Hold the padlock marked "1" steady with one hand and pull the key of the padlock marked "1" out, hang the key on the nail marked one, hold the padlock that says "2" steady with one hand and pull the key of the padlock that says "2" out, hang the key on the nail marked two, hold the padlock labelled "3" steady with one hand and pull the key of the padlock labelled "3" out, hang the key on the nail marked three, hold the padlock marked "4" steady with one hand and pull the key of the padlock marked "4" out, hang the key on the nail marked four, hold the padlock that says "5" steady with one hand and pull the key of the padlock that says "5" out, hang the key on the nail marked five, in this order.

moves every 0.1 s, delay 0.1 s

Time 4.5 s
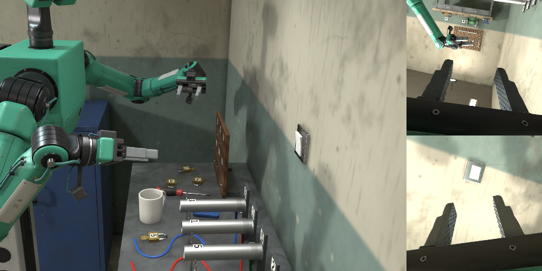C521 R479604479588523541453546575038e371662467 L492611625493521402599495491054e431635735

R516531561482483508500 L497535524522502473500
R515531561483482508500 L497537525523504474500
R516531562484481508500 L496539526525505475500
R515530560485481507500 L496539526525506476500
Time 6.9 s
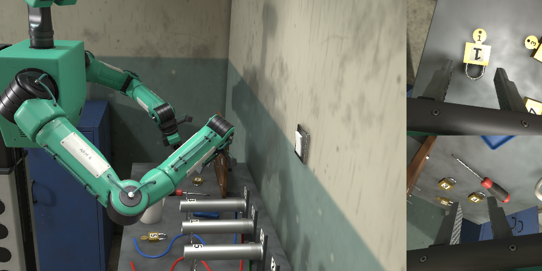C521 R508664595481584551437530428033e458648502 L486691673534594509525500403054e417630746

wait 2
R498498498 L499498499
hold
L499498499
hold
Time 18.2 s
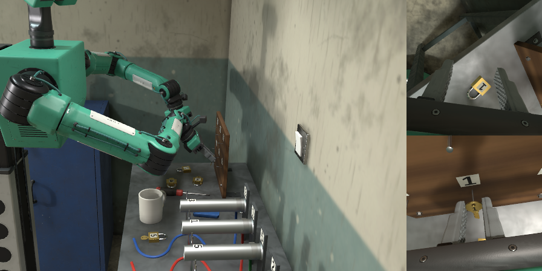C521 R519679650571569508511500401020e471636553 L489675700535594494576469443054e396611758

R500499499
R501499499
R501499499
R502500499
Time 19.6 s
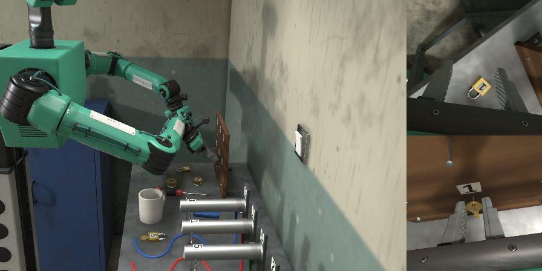C521 R521679650571569508511500401020e471636553 L489675700535594494576469443054e396611758

hold
hold
hold
hold
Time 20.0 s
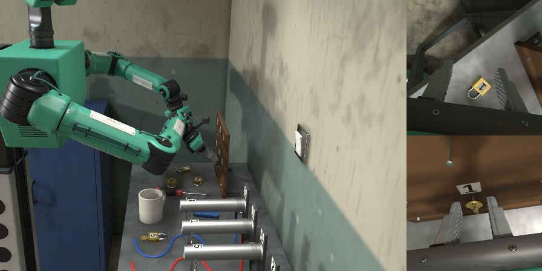C521 R521680650571570508511500401032e471636553 L489675700535594494576469443054e396611758

hold
R490497498 L498499495499498500479
R480495496500500500521e501499497 L497500491498496501500
R474494488498498501500 L496501482495492501500
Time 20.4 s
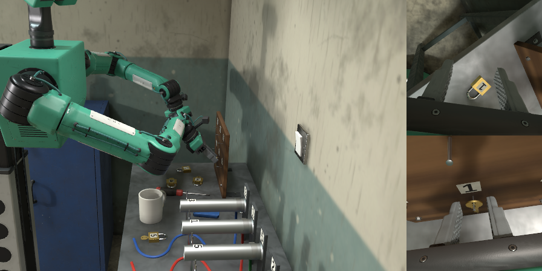C521 R520679650571570508511500401032e471636553 L489675699535594494577468444046e397611758

R474494478494494503500 L496501474493488501500
R480498461489487507500 L498500464491484501500
R489501446484481511500e510482449 L500498455489482502500
R497505435480475513500e509475439 L503496448488481503500
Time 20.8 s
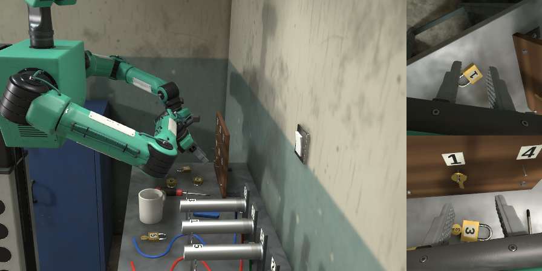C521 R510678638566575509524490404053e474632537 L488676687534593490586464464033e403619755

R502507433479470515500e506470438 L506494444488480503500
R508509437480466516500 L509492440488480503500e540531472
R514510444482464517500 L511490436488481504500
R522512452484464517500 L515487432488481504500
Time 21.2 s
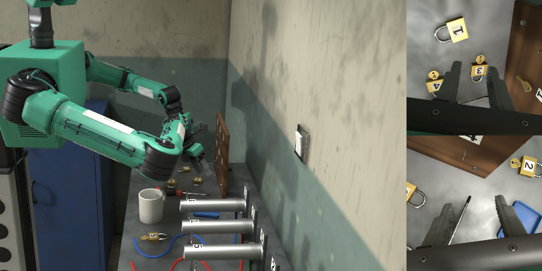C521 R511681615548587509561475425053e476623518 L491674666534593484593465493033e414629748

R529513460487463516500 L517486430489481504500
R537515469490462516500 L518485434490483504500
R542516476492462515500 L516487442492486503500
R543516485495465514500 L512489458494490502500
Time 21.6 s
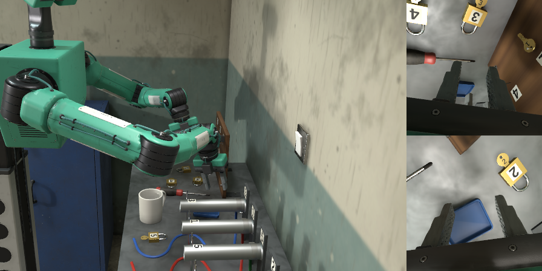C521 R524687599521597509594482472053e476615510 L498669639533592477593472523033e434641729

R541513493497469512500 L507492473496494501500
R531510498499477508500 L503496488
R519506500500486504500 L500499497499499500500
R508503499500493501500
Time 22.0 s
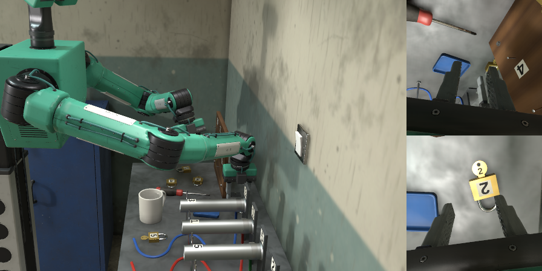C521 R542693595499600509598500518053e479617525 L503666626533591475591476534033e443645717

R502500499
hold
L499499499
hold
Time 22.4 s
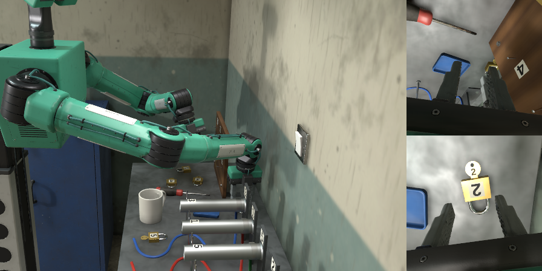C521 R544694595498600509598500522053e479618526 L503666626533591475591476535033e443645717

hold
R499498500
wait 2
R499499500
hold
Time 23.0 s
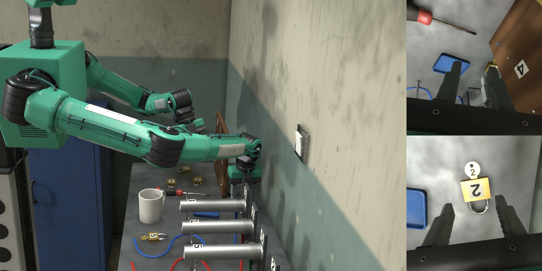C521 R544694595498600508598500522053e479618527 L503666626533591475591476535033e443645717

hold
R500506500499500500500
R501514500
R501520501
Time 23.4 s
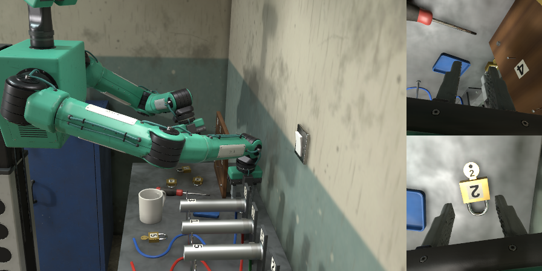C521 R544695595498600508598500522053e479618528 L503666626533591475591476534033e443645717

R501519500
R499513500
R499506499500501500460
R499502499500501500460
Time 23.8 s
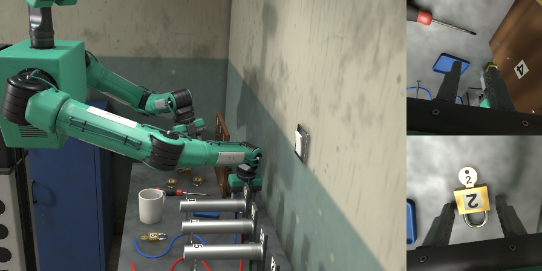C521 R545702595498600508598500522053e478622531 L503666626533591475591476535033e443645717

R499500500500500500460
R499499500500500500490
R498499499500500500490
R498499499500500499490
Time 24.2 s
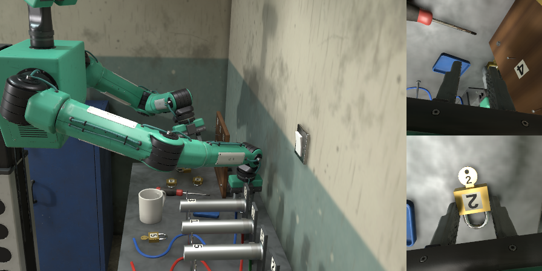C521 R545703595498600508598501521039e478623532 L503666626533591475591476534033e443645717

hold
R499494499e502495503
R497487500
R491479502503499500500
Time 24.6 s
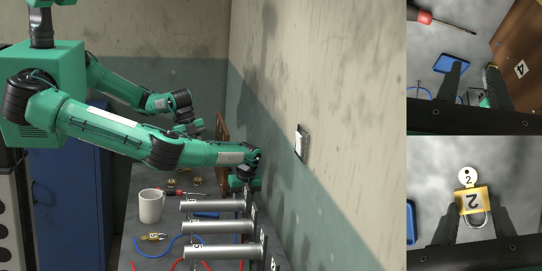C521 R544701595499600507598500521039e479621531 L503666626533591475591476535033e443645717

R481476504506497499500 L498499499
R466475506510495498500 L495499495
R452475509514494497500 L492500490
R442474511517493496500e484502445 L489501485
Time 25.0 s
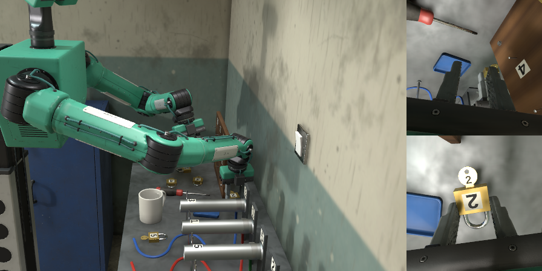C521 R532691598501598520596494527039e476619513 L502666624533591475591476535033e443645717

R438473513518492496500e482501449 L487501483
R441474513518492496500 L487502483
R449477511516494496500 L487502483
R463483508511496497500 L490501486
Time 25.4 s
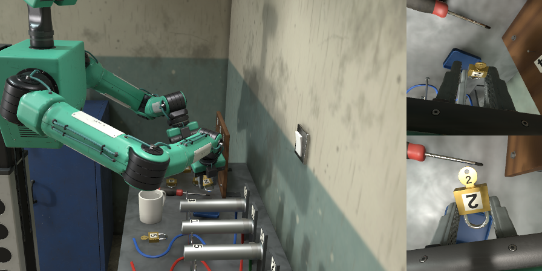C521 R511682602503591541593482533039e471619498 L497667618533591475591476534033e444647713

R476489506507497498500 L492501490
R488495503 L495500495
R496498501
hold
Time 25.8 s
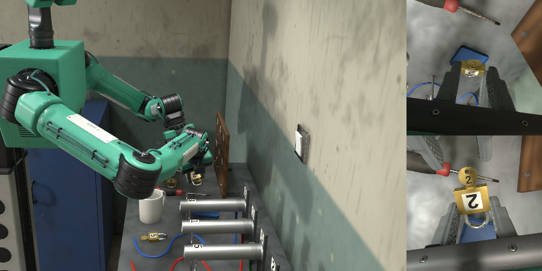C521 R502679604504587549591477534039e467621491 L495668614533591475591476535033e445649710

hold
hold
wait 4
L502507498
L505514495499500499500
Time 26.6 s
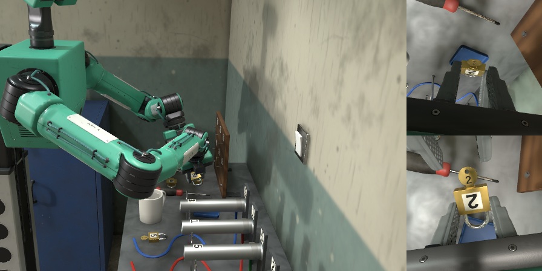C521 R502679604504587549591477534039e467621491 L495668614533591475591476535033e445649710

L506516493
L505514494
L503509495
L501504498
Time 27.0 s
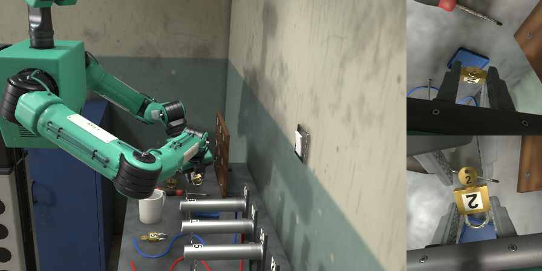C521 R502679604504587549591477534039e467621491 L498675612534591474591476535033e445651708

hold
L499500500
L499499500500500500467
hold
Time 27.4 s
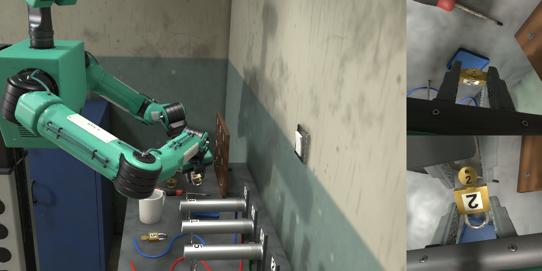C521 R502679604504587549591477534039e467621491 L498675611534590474591476535033e445651708

L499499500
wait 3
L497498503
L496496507
L493494512
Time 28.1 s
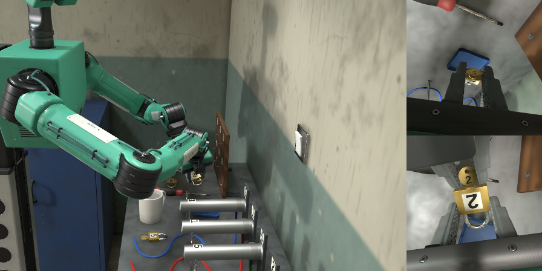C521 R502679604504587549591477534039e467621491 L498675612534590474591476535021e444651709

L492493516
L492493514
L495495509
L497497504
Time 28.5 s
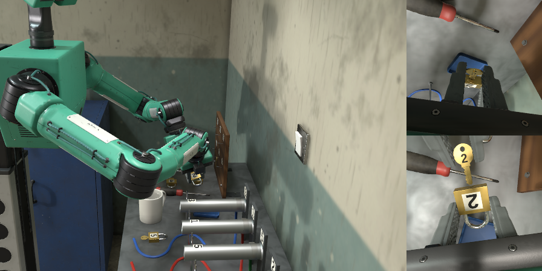C521 R502679604504587549591477534039e467621491 L495673617534590474591476535021e442650714

hold
L499499500
hold
R499499500 L499497501
R505502499499500500500 L497489505500501499500
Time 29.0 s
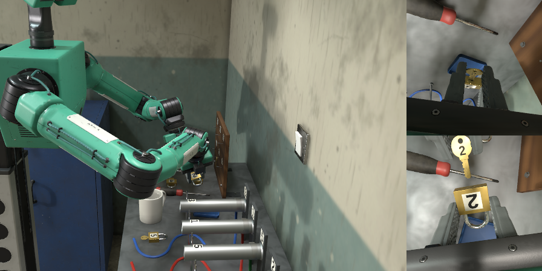C521 R502679604504587549591477534039e467621491 L495672618534591474591476535021e441649714

R513505497496501501500 L497480508502503498500
R526511494492503503500 L501479510506509496500
R540516491488505504500 L506483509510516493500
R551521489485507505500e520493540 L512486508515525489500
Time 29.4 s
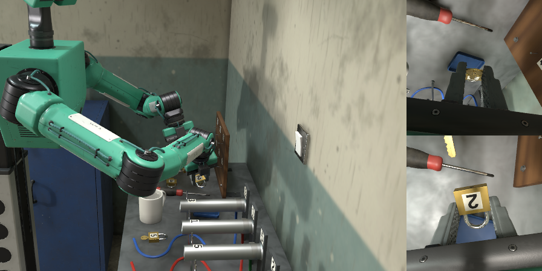C521 R510682602502591542593482533039e470621498 L495665621536590476592470525021e444644717

R558523487483508504500e522492550 L515486508520531486500
R558523487482508504500 L515485508523534486500
R552521488483507503500 L514485507525535487500
R540516491487505502500 L513487506526535488500
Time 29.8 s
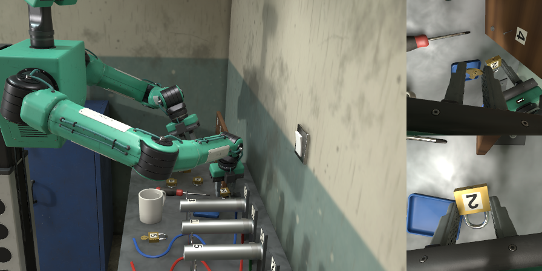C521 R532692598499598521596495527039e476619514 L500661624543589484587455480021e449635718

R527513493491504500500 L513488505527535489500
R513512495 L512489503528535490500
R504513497498501499500 L511490501529534491500
R500512498 L510492500528531493500
